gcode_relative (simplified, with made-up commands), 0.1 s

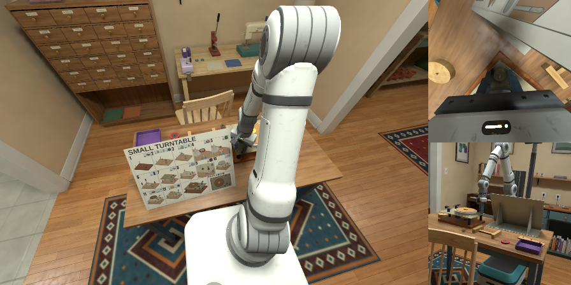R 438 -80 902, 0 0 -100, 68 74 0, 35. Base. Head -11 51. Camera -2 136 1546, 61 -11 -78, -18 -98 0

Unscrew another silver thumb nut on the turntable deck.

G91 G1 X0.3 Y0.0 Z-0.1 A0.0 B0.0 C-12.4 S34.8
